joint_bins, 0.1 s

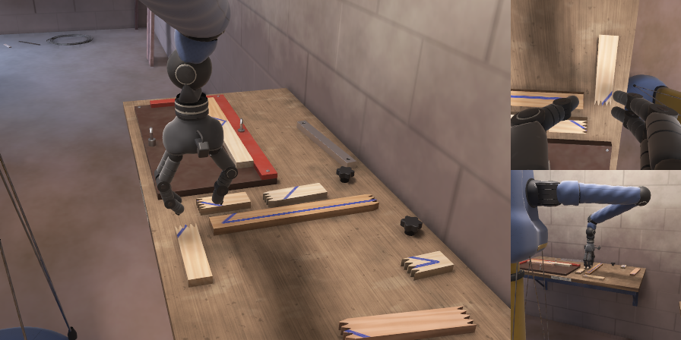R joints 100 67 -125 132 -67 -15 -20, 494 -389 928, 2 1 -100, -98 17 -2, 57, tips 0 -41 177, 15 39 178, -15 39 178. Torso joints 826. Base. Camera 203 -1236 1475, 39 79 -48, 90 -43 2

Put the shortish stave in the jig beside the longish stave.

131 139 126 126 127 129 116 95 128 128 128 128 128 128 128 128 128 126 128 128 128
